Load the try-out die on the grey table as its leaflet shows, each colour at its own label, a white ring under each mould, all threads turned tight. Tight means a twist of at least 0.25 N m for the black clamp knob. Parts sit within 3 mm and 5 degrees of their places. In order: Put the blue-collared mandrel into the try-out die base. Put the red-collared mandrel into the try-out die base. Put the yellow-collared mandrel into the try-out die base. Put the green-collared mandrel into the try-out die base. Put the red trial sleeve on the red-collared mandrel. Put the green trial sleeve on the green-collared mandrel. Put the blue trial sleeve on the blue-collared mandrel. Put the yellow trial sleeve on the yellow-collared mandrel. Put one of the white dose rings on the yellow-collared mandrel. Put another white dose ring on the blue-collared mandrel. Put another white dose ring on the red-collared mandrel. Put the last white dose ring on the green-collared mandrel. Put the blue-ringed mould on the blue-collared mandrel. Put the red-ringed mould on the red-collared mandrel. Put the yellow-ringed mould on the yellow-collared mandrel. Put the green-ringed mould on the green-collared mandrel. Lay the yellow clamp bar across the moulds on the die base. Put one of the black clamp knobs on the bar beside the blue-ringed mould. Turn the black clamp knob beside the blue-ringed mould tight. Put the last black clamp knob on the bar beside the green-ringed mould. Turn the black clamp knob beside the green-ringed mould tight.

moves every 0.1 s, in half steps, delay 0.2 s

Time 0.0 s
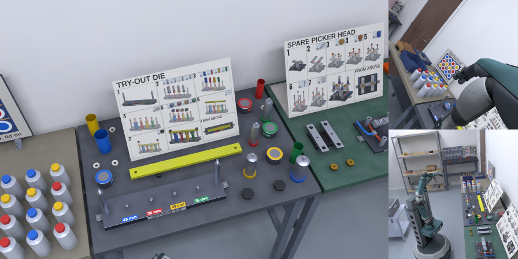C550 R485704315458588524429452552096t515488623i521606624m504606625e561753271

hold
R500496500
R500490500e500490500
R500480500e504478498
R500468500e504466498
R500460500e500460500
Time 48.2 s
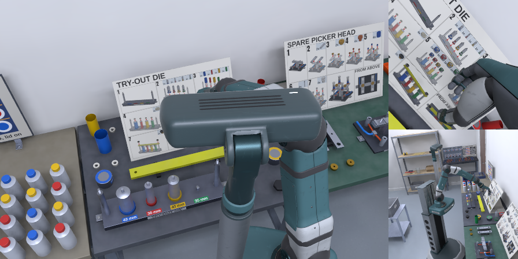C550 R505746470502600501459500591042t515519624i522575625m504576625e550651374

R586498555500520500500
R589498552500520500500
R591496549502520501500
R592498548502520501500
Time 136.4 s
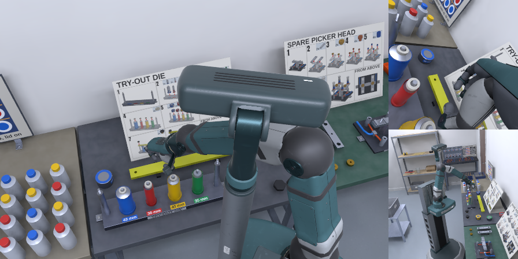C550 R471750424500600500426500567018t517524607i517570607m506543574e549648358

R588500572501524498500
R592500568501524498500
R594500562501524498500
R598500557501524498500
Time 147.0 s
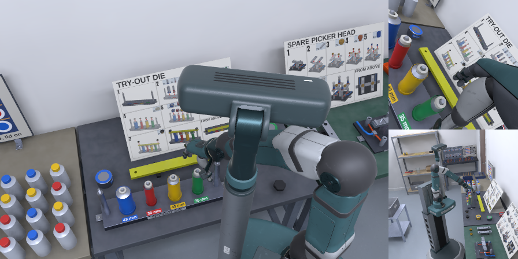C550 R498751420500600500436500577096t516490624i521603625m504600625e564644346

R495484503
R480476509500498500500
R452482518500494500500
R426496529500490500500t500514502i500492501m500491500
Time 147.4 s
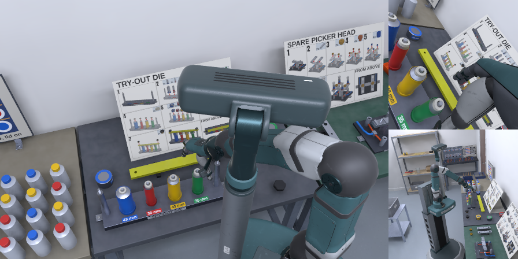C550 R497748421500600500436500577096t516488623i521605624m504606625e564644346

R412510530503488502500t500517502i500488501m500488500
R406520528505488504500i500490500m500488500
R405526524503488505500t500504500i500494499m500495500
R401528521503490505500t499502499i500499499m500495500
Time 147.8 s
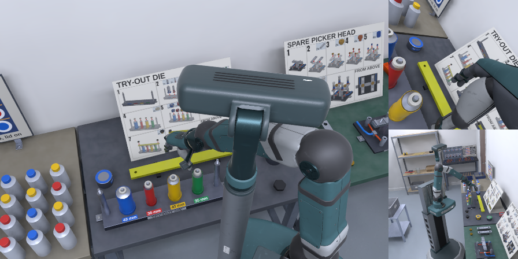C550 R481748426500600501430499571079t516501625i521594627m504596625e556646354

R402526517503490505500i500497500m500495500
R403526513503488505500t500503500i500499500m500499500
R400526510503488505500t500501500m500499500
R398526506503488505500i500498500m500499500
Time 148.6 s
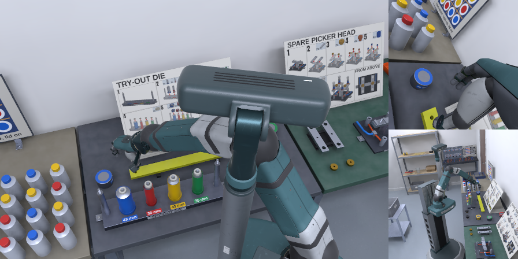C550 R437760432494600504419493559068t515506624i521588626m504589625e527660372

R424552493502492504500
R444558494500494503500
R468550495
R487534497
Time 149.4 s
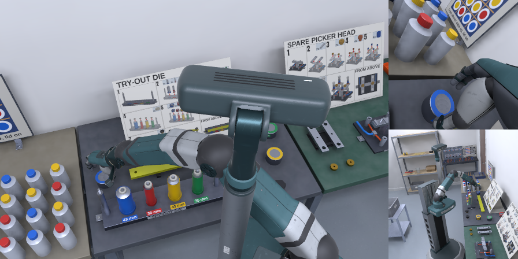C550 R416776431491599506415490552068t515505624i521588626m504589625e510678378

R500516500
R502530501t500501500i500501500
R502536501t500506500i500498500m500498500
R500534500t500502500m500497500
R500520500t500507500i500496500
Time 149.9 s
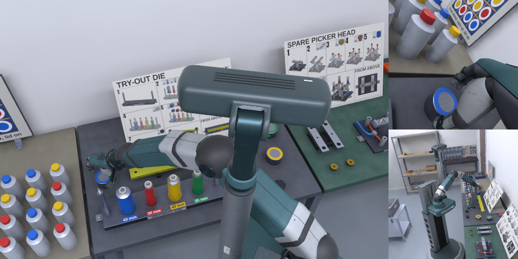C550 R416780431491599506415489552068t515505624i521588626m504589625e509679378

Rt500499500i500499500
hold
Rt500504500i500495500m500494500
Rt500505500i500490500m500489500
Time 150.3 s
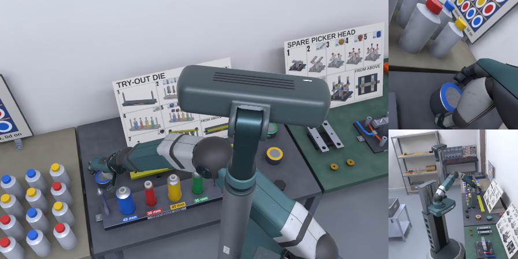C550 R416784431491599506415489552060t515510624i521585626m504586625e507682379

Rm500495500
Rt500501500i501500500m499500500
Rt500508499i500498499m500500499
Rt501516498i500493499m500496499
R500496500t501519498i499488499m500494499
R500482500m500494499
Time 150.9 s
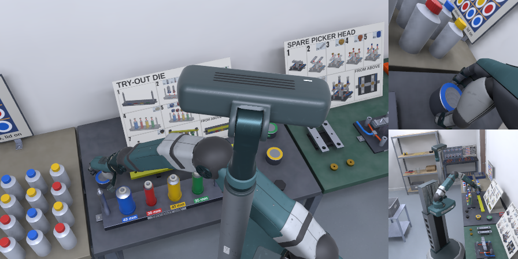C550 R417784431491599506415490552053t515513624i521581625m504581625e507682379

R500464500t501519497i500487498m500492498
R502434497i500487498m501492499
R507410491
R516400477500498500500
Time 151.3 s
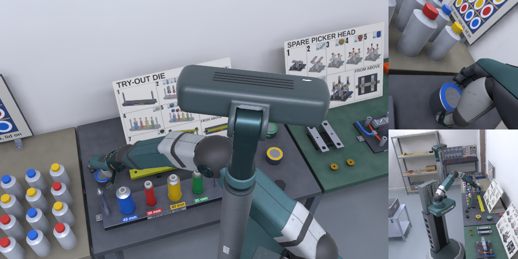C550 R417780431491599506415490552051t515514624i521580625m504580625e508680379

R526402464500496500500
R536412452500496500500
R544424441498494499500
R551436433498494499500
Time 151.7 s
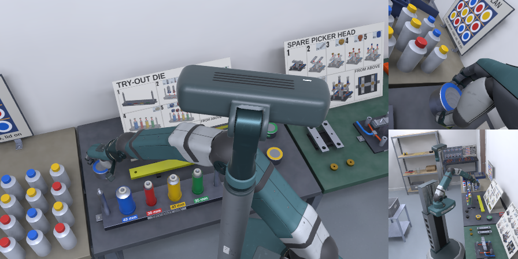C550 R421759426491599506415489551051t515513624i522580625m504579626e517668372

R557446428500494500500
R560460428498494499500
R558476433498494499500
R539500454
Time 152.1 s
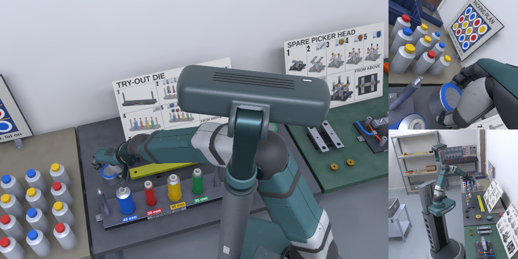C550 R433747411490599506413489547051t515513624i522580625m504579626e530655362

R520516475498498499500
R506514489
hold
hold
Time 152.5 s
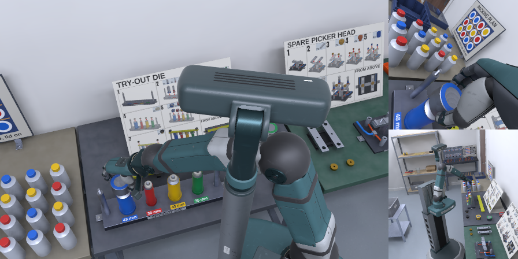C550 R440747403490599505412489545051t515513624i522579625m504579626e538651357

hold
R500500500501496498500
R499502502502494497500
R500508503502496497500t502520497
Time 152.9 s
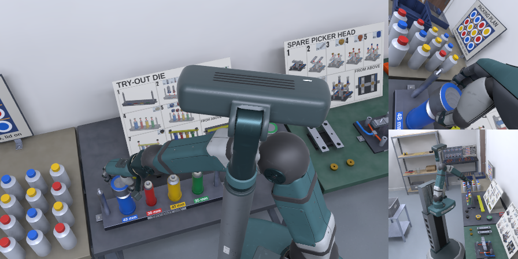C550 R440748403491599505411490545051t515513624i522579625m504579626e538651357

R502514501
R501518498501498498500
R501518498
R501520498
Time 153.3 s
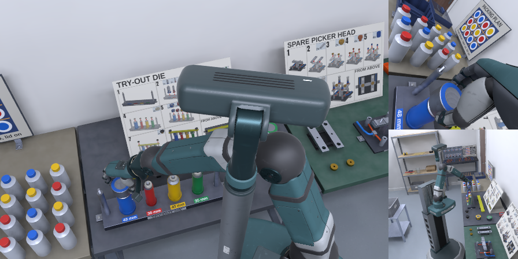C550 R440751403493600506410491542051t516513624i522579625m504579626e537651357

R502518501
R500510500
R501500498
hold
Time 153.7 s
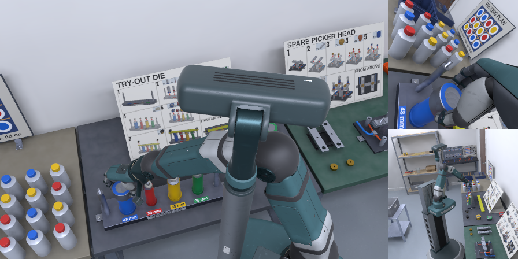C550 R440755403493600507410491542051t516513624i522579625m504579626e534653359

hold
R501502498t500510499i499494499m500497499
Rt500499500i500499500m500499500
Rt500498500i500502500m500502500
Rt500496500i500504500m500504500
Rt500494500i500506500m500507500
Rt500496500i500505500m500506500
Ri500502500m500503500
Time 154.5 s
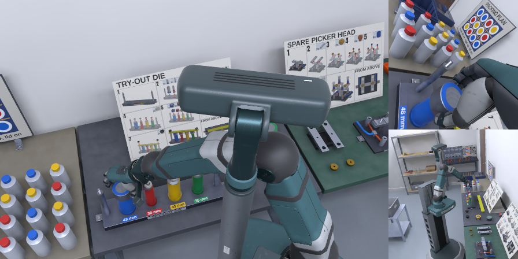C550 R440756403493600507410491542058t516510624i521583625m504582626e534653359

Rt499500500
R502490501
R502474501
R506456512500502500500t500498500i500502500m500502500
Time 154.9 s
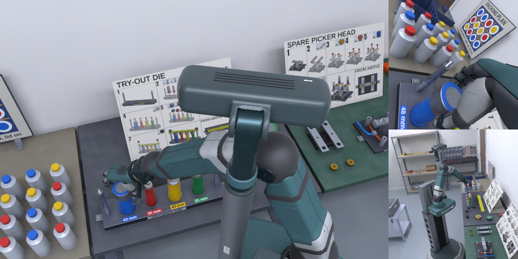C550 R440756403493600507410491542065t515507624i522586625m504587626e534653359

R515446530500508500500
R532454553500514500500t500499500
R549478577498518499500
R559494590498522499500
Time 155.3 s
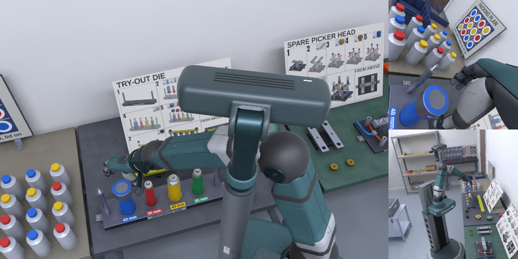C550 R442746407493600507411491545068t515505625i522588625m504588626e538651357

R565500592498524499500
R570500589498522499500
R576500588500522497500
R580500586501522498500
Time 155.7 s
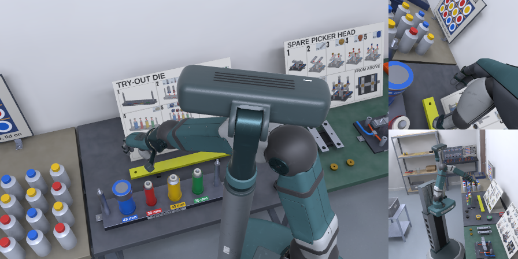C550 R455744426495600506420492560068t515505625i522588625m504588626e542650361

R582500583500524500500
R586500578498524499500
R591500575498524499500
R595500570500522497500
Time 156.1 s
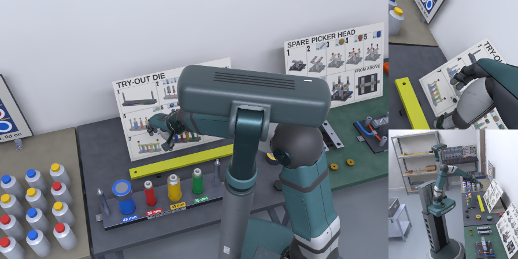C550 R471744444497600506432493573068t515505625i522588625m504588626e546650365

R598500567500522497500
R598500563498524499500
R602500558498524499500
R604500552500522500500
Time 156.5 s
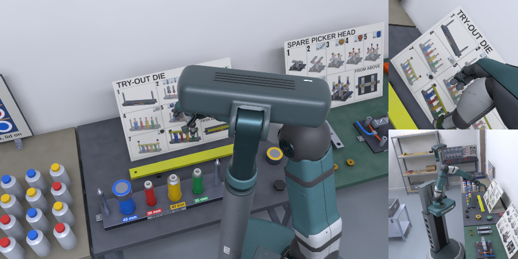C550 R491744459498600505446495584068t515505625i522588625m504588626e550650368

R607500549500522500500
R609500543498524499500
R611500540498524499500
R612502535498522499500
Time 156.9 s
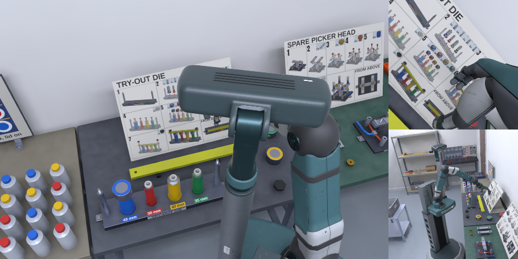C550 R512744470499600504462496592068t515505625i522588625m504588626e555650371

R612504532498522499500
R599516540498520499500
R577536558498516499500
R551556574498512499500
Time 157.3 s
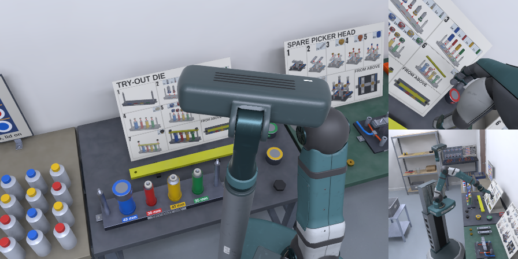C550 R535745478500600503478497598068t515505625i522588625m504588626e560650373

R527568582500508500500
R513572584500504500500
R510572584500504500500
R508570583500504500500
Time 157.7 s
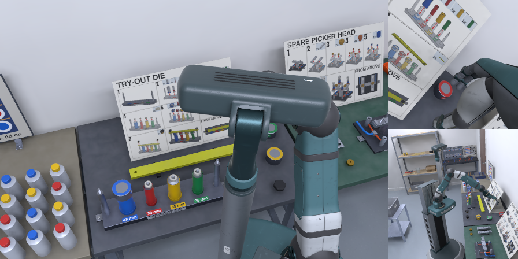C550 R544758494500600501486499599068t515505625i522588625m504588626e561658388

R508568577500502500500
R506558563500502500500
R504542547
R502524527
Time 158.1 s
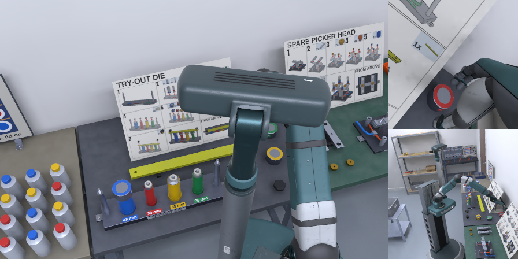C550 R545773511501600499489501599068t515505625i522588625m504588626e560673406

R500510510
hold
hold
hold
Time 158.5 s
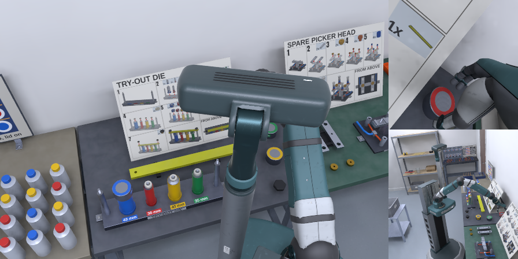C550 R546777516500600499489501599068t515505625i522588625m504588626e560681412

R497514500
R496528499i500499500
R497534500t500505500i499496500m500498500
R499530502t500502500i500498500
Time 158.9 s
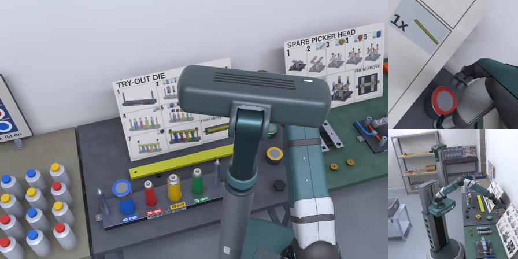C550 R545779516500600500489500599068t515505625i522588625m504588626e560681412

R500518500t500507500i500496500m500497500
Rt500499500i500501500m500499500
Rt500499500i500501500
Rt500504500i500495500m500494500
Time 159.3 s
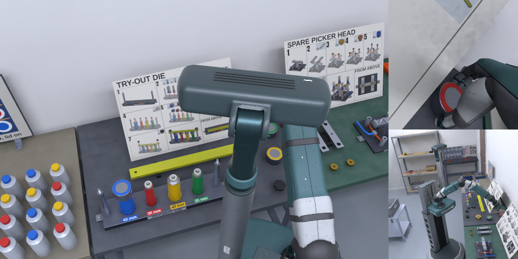C550 R545784516500600500489500599060t515510625i521585625m504586626e560684414

R500500500t500509500i500490500m500489500
Rt500503500i500498500m500499500
Rt500508499i500496500m500499499
Rt501515498i499492499m500497498
Rt501517498i499489499m500494499
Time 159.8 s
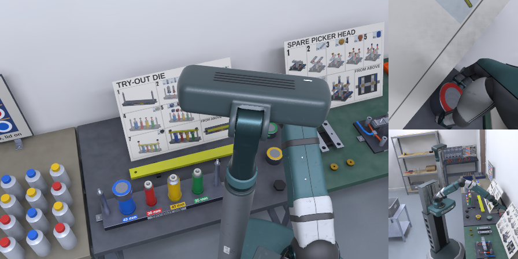C550 R545784516500600500489500599054t515512625i521581625m504582626e560685414

R500496500t501518497i499487498m500492499
R500482500t501518497
R500462500i500487498
R501430498t501519497
R501404496
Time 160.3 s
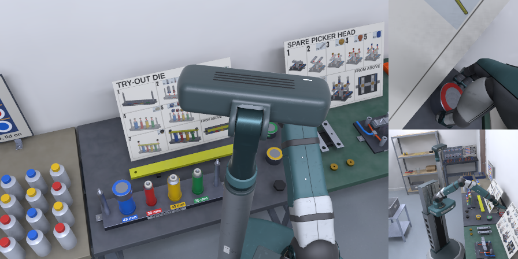C550 R545783516500600499489501599051t515515624i521580625m504581625e560684414

R499392482
R497394465
R496406443500498500500
R494420427
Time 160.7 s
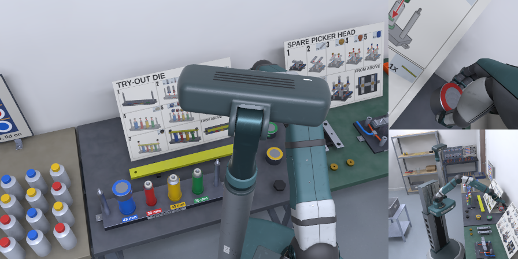C550 R545766514500600500489500599051t515514624i521580625m504581625e560675407

R491436411500496500500
R484450404498494499500
R465462406498490499500
R444470413497488500500
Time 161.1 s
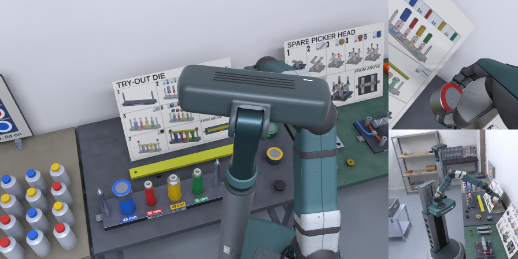C550 R543747496500600501487499599051t515514624i521580625m504580625e561660391

R427478422497484500500
R415482430500480500500
R408488435500480500500
R404490437497478500500
